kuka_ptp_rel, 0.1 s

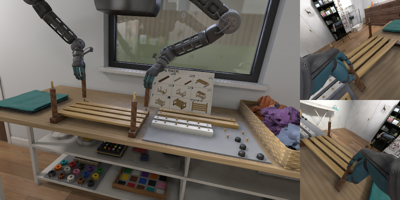R joints -7 81 -102 122 -81 -51 136, 6 -271 190, -6 21 -98, 95 30 0, 19, tips 14 29 124, 21 63 125, 4 63 125, -12 57 121. L joints -12 64 -97 125 -66 -58 113, 4 149 191, -5 -21 -98, -96 30 -1, 19, tips 15 -28 125, 22 -62 126, 5 -63 126, -12 -56 122. Torso joints 710. Base. Camera 986 363 426, -93 -19 -31, -22 97 8

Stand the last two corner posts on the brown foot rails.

R: PTP_REL {A1 0.01, A2 -0.26, A3 0.05, A4 -0.34, A5 0.02, A6 0.03, A7 0.10}
R: GRIP(4.0)
L: PTP_REL {A1 0.04, A2 -0.05, A3 0.07, A4 -0.25, A5 -0.02, A6 0.15, A7 0.19}
L: GRIP(4.2)
